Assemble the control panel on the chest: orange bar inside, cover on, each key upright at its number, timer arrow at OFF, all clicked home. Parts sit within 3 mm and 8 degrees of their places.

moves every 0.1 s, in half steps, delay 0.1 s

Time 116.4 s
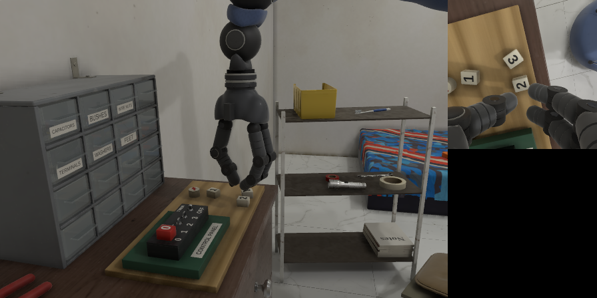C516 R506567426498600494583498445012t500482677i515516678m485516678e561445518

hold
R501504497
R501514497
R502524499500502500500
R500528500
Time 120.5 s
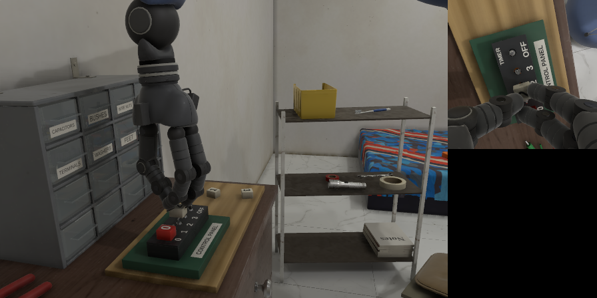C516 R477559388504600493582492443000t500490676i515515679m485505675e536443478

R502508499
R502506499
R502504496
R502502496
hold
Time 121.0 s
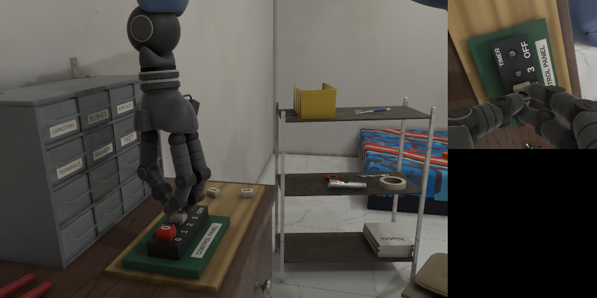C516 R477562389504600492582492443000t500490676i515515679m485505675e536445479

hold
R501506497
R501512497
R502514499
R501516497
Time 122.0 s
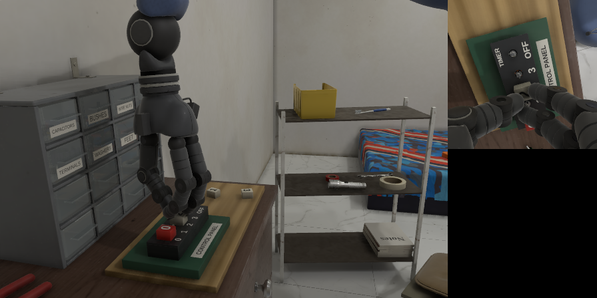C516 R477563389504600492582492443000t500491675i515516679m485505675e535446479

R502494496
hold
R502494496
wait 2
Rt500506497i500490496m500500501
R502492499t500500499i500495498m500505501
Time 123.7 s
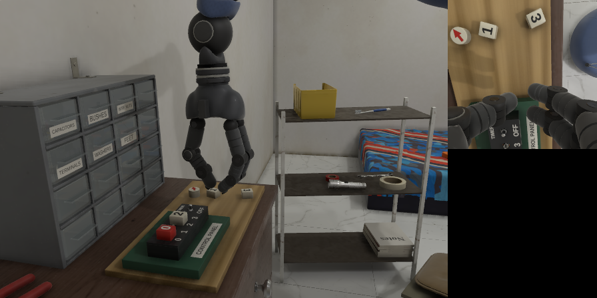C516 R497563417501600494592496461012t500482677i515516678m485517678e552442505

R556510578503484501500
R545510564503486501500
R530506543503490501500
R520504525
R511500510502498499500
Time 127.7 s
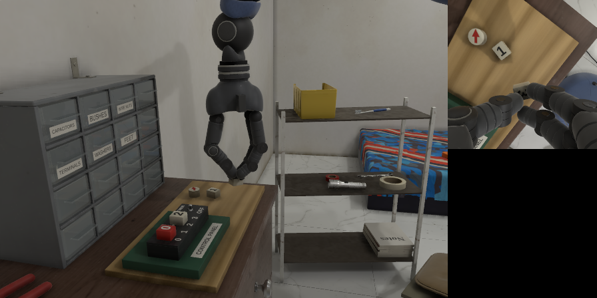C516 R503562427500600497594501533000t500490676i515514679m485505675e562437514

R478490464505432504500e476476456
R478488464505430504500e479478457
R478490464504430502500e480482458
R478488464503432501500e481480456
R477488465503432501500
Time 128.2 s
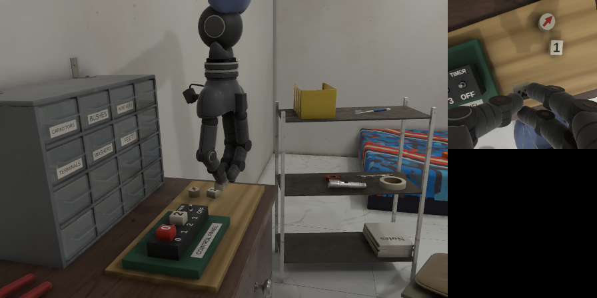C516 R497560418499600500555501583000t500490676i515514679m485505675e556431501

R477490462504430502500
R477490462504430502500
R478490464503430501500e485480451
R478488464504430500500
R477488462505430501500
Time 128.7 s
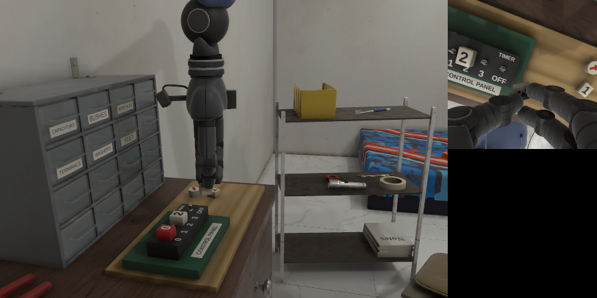C516 R490558409498600502492498600000t500490676i515514679m485505675e551425488

R477490462504430500500
R478490464504430500500
R480492466504432500500
R482494469504440500500e491482450
R484496473503450498500
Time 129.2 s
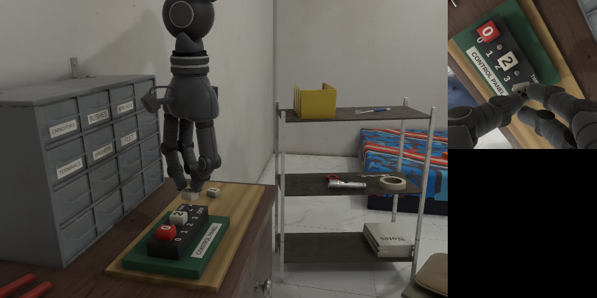C516 R484556399496600504431494572000t500490676i515514679m485505675e548417471

R489500481502464499500
R496506489500480500500
hold
R501498497501498502500
R501496497
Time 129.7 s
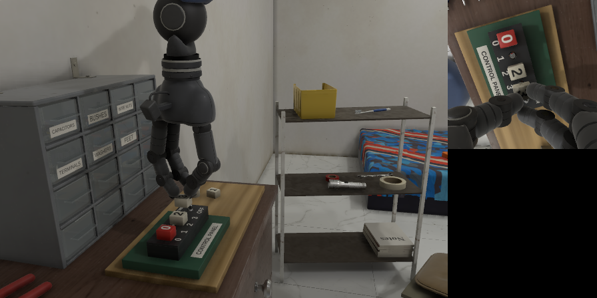C516 R482557397496600505418494557000t500490676i515514679m485505675e547416466

hold
hold
R502500496
R502504496503496501500
R502506496504494502500
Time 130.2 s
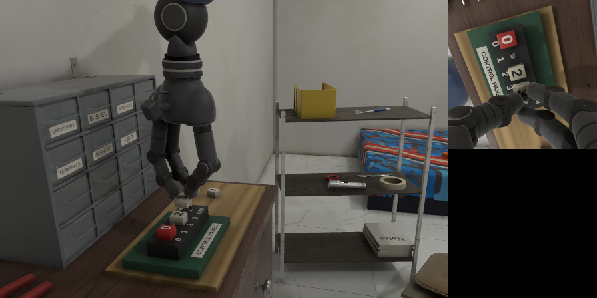C516 R482558396495600505418493557000t500490676i515514679m485505675e547416466

R502506496504496502500
R502506496504496502500
R502508496
R501508497
R501506497
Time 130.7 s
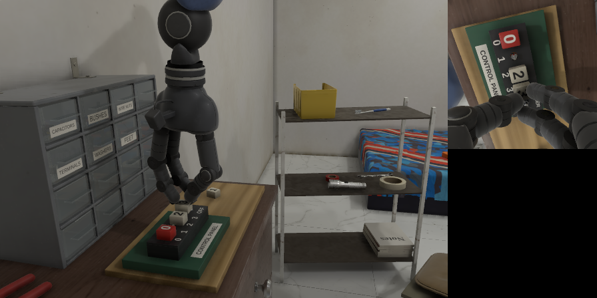C516 R482560396494600508416491554000t500490676i515514679m485505675e545417463

R502504499
R502504499
hold
hold
hold
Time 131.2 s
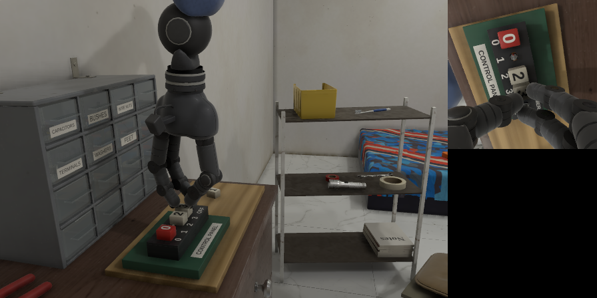C516 R482562396494600507416491554000t500490676i515514679m485505675e545418463

R502506496
R502512496
R501514497
R501516497
R501518497
R499518498
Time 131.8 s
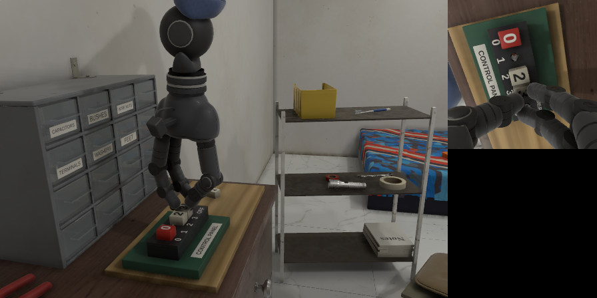C516 R482563396493599507416490554000t500490675i515515679m485505675e544419463

R499510498
R499502498
R499498498
R501494497
R501492497
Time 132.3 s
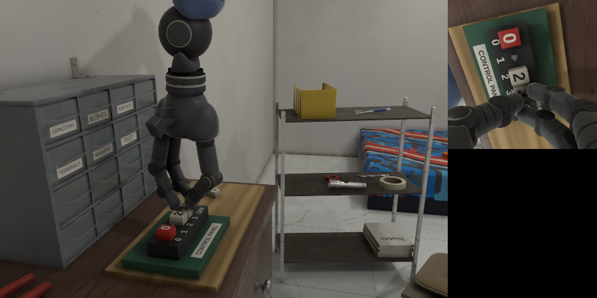C516 R482563396494600507416491554000t500490676i515514679m485505675e544419463

hold
hold
Rt500507497i500490496m500501500
R502492499t500501498i500495497m500505501
R502484503t500495500i500500498m500510502
R505478513500504500500t500493501i500503499m500511503
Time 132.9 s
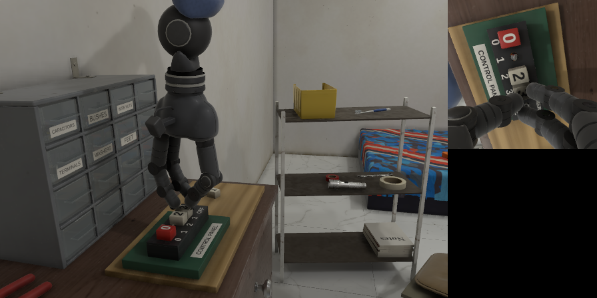C516 R482562396494600508416491554000t500489675i515513679m485507676e545417464

R512486539499510498500m500508502
R519500568498516497500t500496501
R522510592497522495500i500501500e523512577
R525516601497526495500e528514581
R526516603497526495500
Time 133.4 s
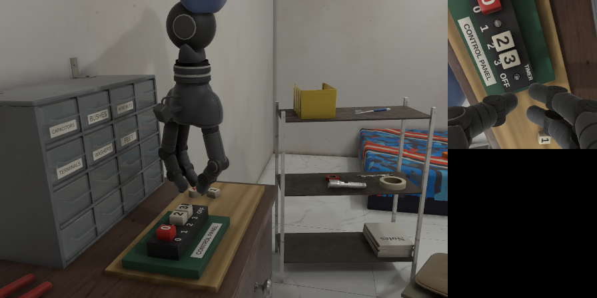C516 R485561410497600507423493563012t500483677i515516678m485516678e550418476

R526516603500526496500
R524512591500522496500e525544590
R521512578500520496500e522552587
R515510556500514496500e515540561
R508502530501508497500e507528535
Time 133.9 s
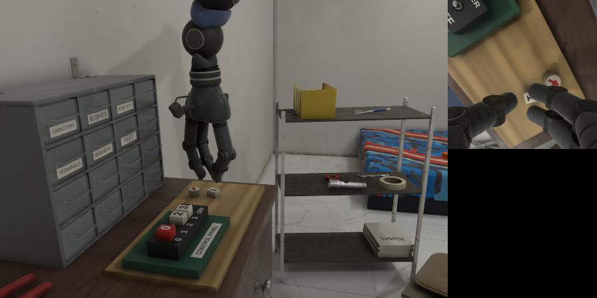C516 R491565436502600504438498579012t500482677i515516678m485517678e558426500

R506500510
hold
hold
hold
R502504499
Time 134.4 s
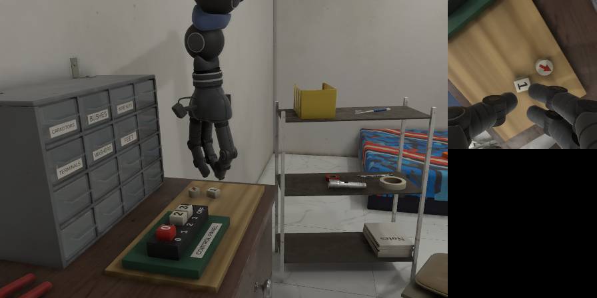C516 R493566441503600504441499581012t500482677i515516678m485517678e559429505

R502514499
R499524498
R499530498
R501524497
R501514497t500504500i500496500m500496500
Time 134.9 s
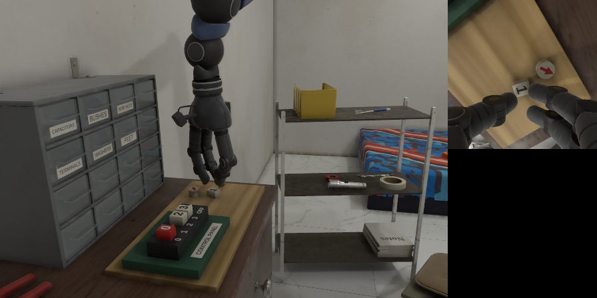C516 R492572441504600504441499581012t500482677i515516678m485517678e557433504

Rt500505500i500495500m500495500
Rt500505500i500495500m500495500
Rt500505500i500495500m500495500
R502496499t500505500i500495500m500495500
R502488499t500502499i500498499m500499499
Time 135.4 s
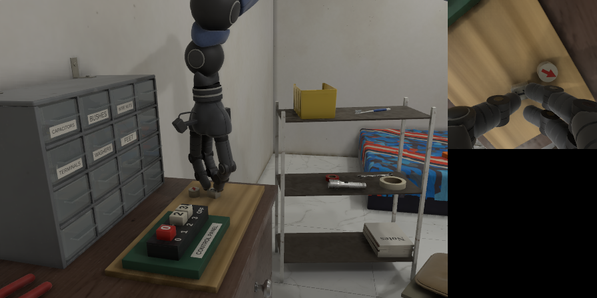C516 R492573441503600504441498581003t500487677i515512678m485511678e556433505

R501476495t500505497i500496497m500498498
R497456479501496502500t500508495i500492496m500496497
R493444460501494502500t500510495i500491496m500495498
R487448431501490502500
R479462410499486503500e469478437
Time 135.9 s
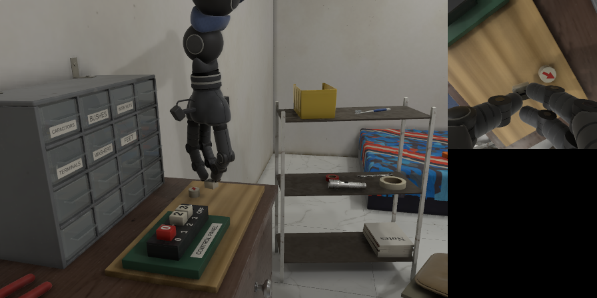C516 R491565437502600505439498579000t500489676i515514679m485506676e557429502

R476472398499482503500
R477474395501482502500
R477474395501482502500
R475472396499482503500
R476474398500482504500
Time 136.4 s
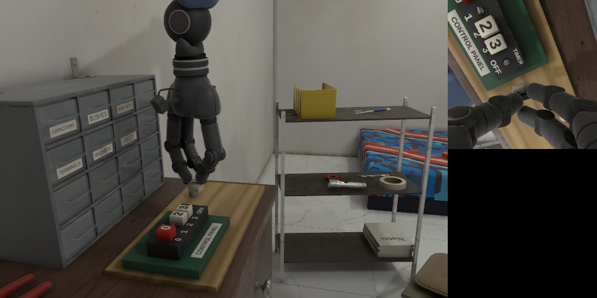C516 R485557411500600505428496569000t500489676i515514679m485505676e548423482

R476476398500484504500e472492419
R481490409499486503500e476498428
R485504428499488503500
R492516458499492503500
R498518485
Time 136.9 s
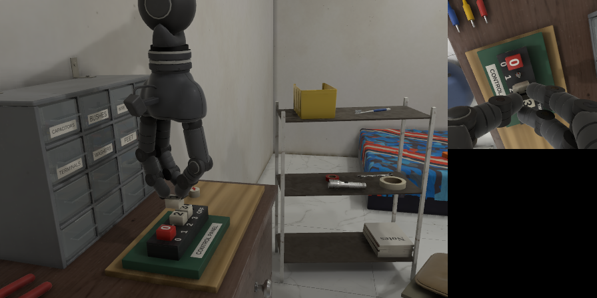C516 R479554387497600506419494558000t500489676i515514679m485505675e542421461

R501512497
hold
hold
hold
hold
R502502499
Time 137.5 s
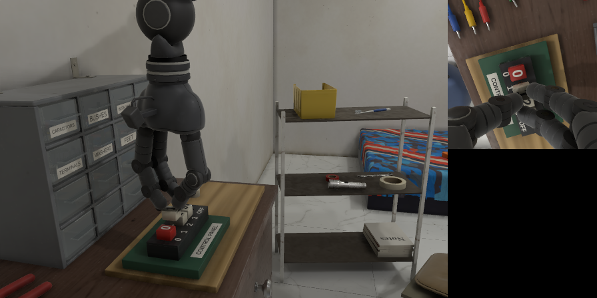C516 R478557384496600505418494557000t500489676i515514679m485505676e540423460

R502506499
R502508496503498501500
R502508496
R502506496
R502506499
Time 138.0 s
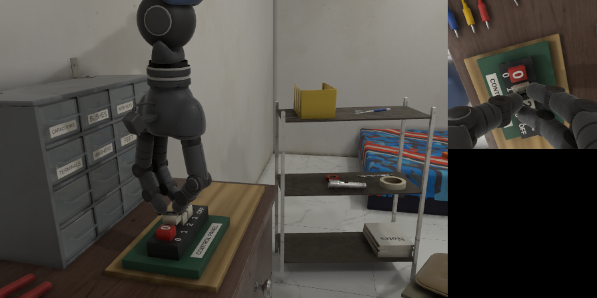C516 R478559384496600506418493556000t500489676i515514679m485505676e540424459

R502508499
R502508499
R501506497
R501502497
hold
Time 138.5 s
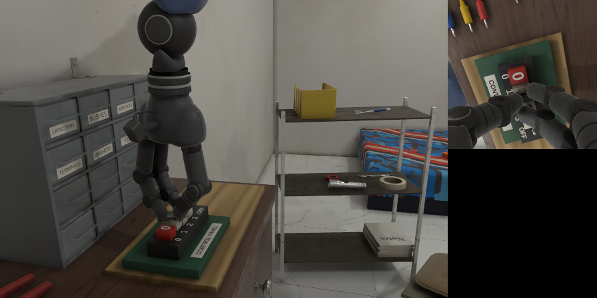C516 R478562384496600506418493556000t500489676i515514679m485505675e539426459

hold
R502506499
R502512499
R502514499
R501518497
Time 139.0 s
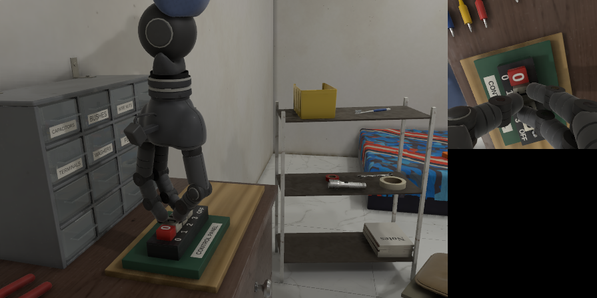C516 R478563385495600506418493556000t500490675i515514679m485505676e538426459

R501520497
hold
R499512498
R499504498
R501498497
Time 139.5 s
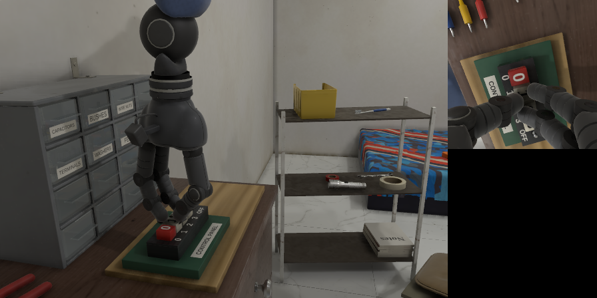C516 R478563384495600506418493556000t500490675i515515679m485505675e538427459

R501494497
hold
hold
R501494497t500508497
R501492497t500504498i500493497m500502501
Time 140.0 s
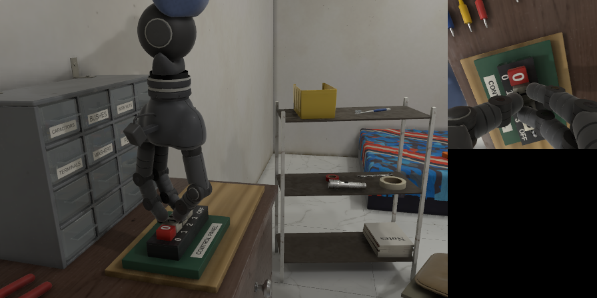C516 R478562385496600506418493556000t500489676i515514679m485505675e538426459

R503482501t500498500i500498498m500508502
R502474508t500493500i500502499m500511502
R503478536500506500500t500492502m500510502
R506492564497512499500t500494501
R508506591497516499500
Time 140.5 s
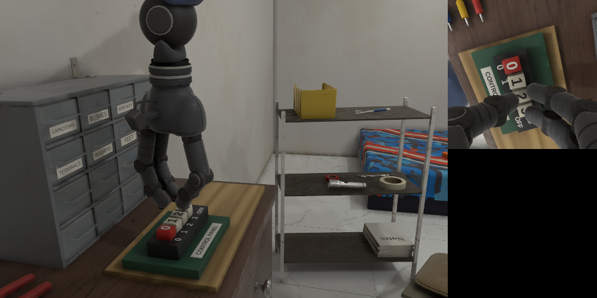C516 R478558390496600506419493559009t500483676i515515678m485515678e541424462

R507518605497516499500i500501500
R506522608497516499500e524520583
R506522608497518499500t500496500i500505500m500504500e527520580
R506522608499518498500t500493500i500507500m500507500e528522579
R508522603499518498500i500507500e529524576
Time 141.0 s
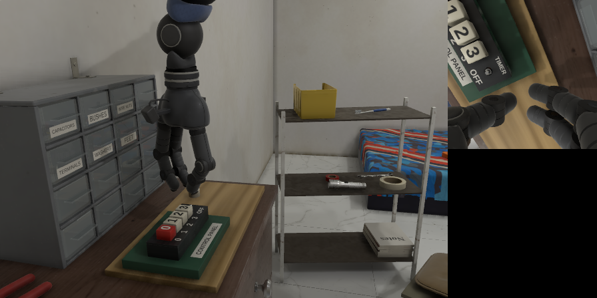C516 R480564419497600503430496571015t500480676i515518678m485518678e548427485

R507518594499516498500e527522565
R506514580499514498500m500502500e526520555
R505510555500510500500e517516536
R502504531500506500500
R503500512
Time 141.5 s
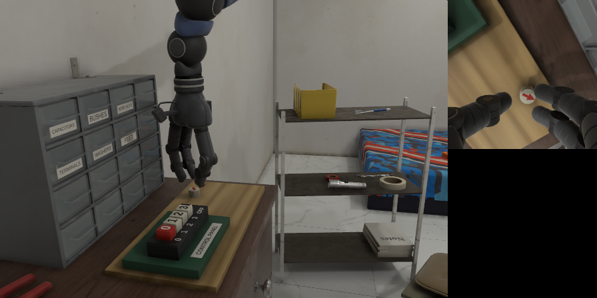C516 R481569440499600501439498579026t500475676i515524678m485523678e555432502

hold
hold
hold
R499506498
R499514498
R502526499500502500500
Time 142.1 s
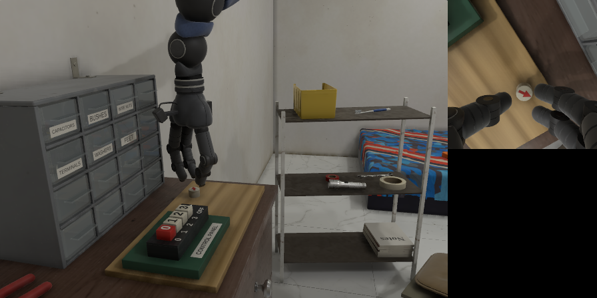C516 R481570441499600502440498580026t500475676i515524678m485523678e556433503

R502530499
R502526499
R499514498t500504500i500496500m500496500
R501504497t500505500m500495500
Ri500495500m500495500
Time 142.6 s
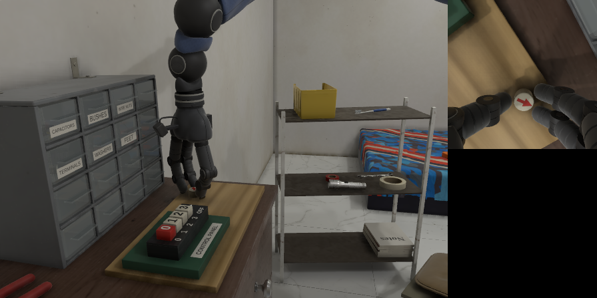C516 R481577442499600501440498580025t500476676i515523678m485523678e553437503

Rt500505500i500495500m500495500
R502498499t500505500i500495500m500495500
Rt500499500i500495500m500500499
Rt500504498i500498499m500496498
Rt500511495i500493497m500491496
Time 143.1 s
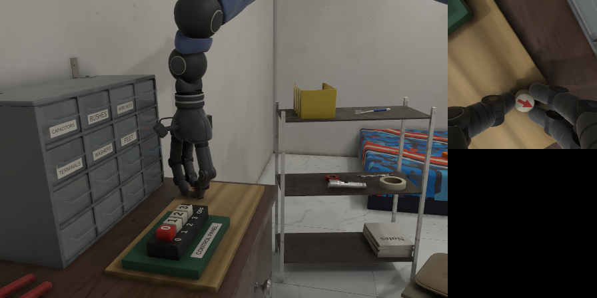C516 R481577441499600501440498580015t500480677i515517678m485518679e553437504

Rt500516494i500491496m500489496
Rt500514495
R501494497
R501484497501502502500
R501472495500506500500
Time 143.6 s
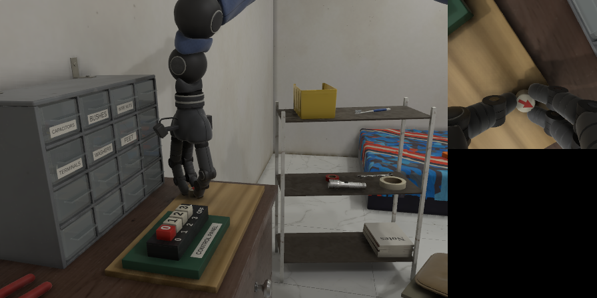C516 R481577441499600501440498580012t500482676i515516678m485517678e553437504

R502458485500522500500
R501452471500540500500
R501458460501558497500i500490496m500489496e489496481
R502472452501568497500t500515494i500489496m500487496e479506477
R500482449501572497500t500517493i500487495m500486495e476514479
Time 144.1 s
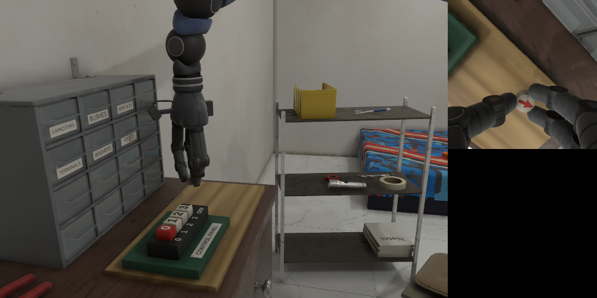C516 R481567436500600502465498594012t500482676i515516678m485517678e554434502

R500486449500572500500t500518492m500485495e477518481
R503488450502572499500e477520481
R504488449501574497500i500486494e476522479
R502486448501574497500
R502486452502572499500
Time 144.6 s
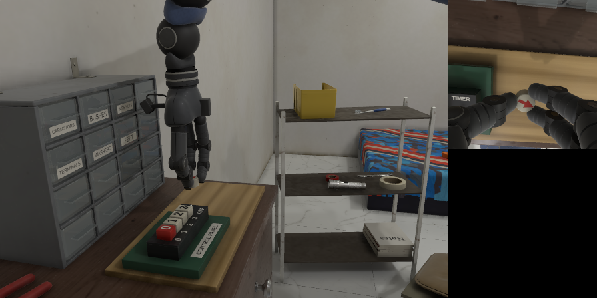C516 R481564423503600501533498595012t500483676i515516678m485517678e548438496

R501488451502572499500
R501488451503572498500e475512470
R501486451503572498500e481486456
R502488452503570498500e484490461
R504490456503564498500e483506471
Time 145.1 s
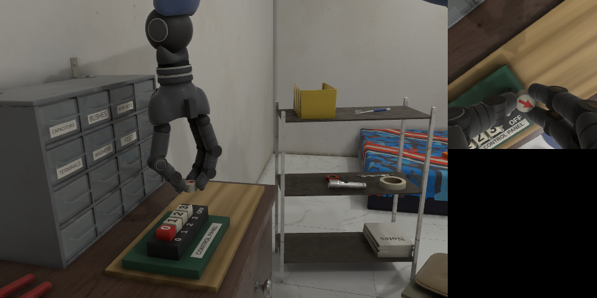C516 R481561410505600501585495553011t500483676i515516677m485517678e543439488

R501494462502554499500e482516478
R501500474502538499500e487508482
R502506485502522499500e492502486
R502502492500510500500t500515494i500489496m500487495e497498490
R502500496t500512495i500491497m500490496e498502497
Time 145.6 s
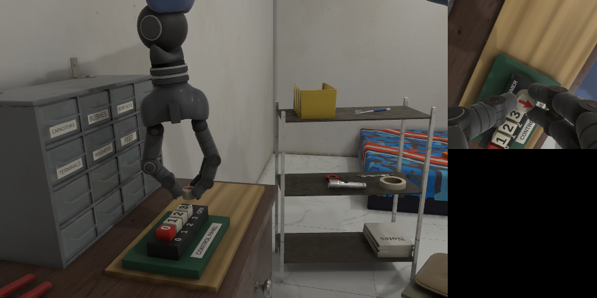C516 R481561402507600501599493512011t500483676i515516677m485517678e540439482

Re497506499
hold
hold
R502500499498498501500
R502502499497496502500
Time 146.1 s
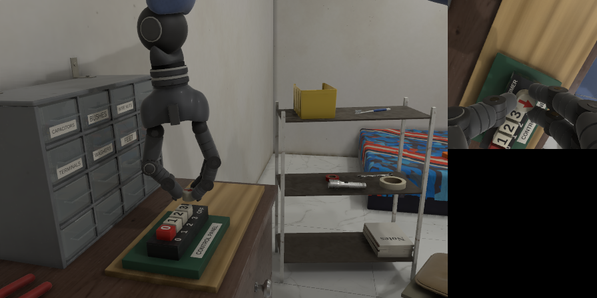C516 R481561402507600500599493511012t500483676i515516678m485517678e540439482

R503504501494496501500
R503506501491496501500
R503508501
R502508499496498500500
R501506497
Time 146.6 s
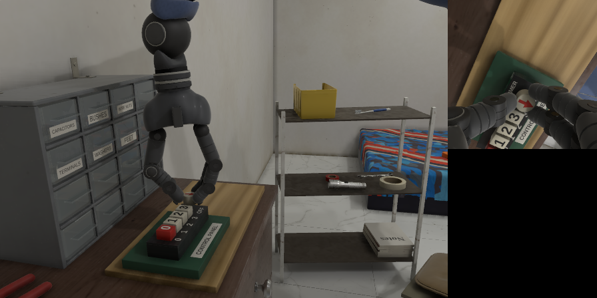C516 R481563402506600495599494515012t500483676i515516678m485517678e541442487

R501506497
R501506497
R502504499
hold
hold
